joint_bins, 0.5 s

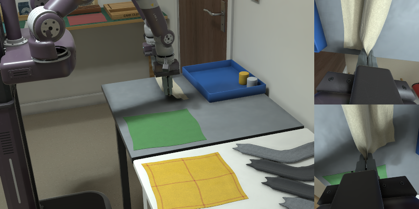R joints -12 52 18 86 -2 22 -72, 487 -103 55, 3 0 -100, 100 -8 3, 7. L joints -5 50 25 79 0 24 -90, 506 152 54, 4 0 -100, -100 7 -4, 6. Torso joints 772. Base. Camera 70 -1647 766, 21 88 -43, 97 -25 -5

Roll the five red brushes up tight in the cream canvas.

128 121 129 133 125 125 128 21 129 121 129 133 130 126 128 19 128 128 128 128
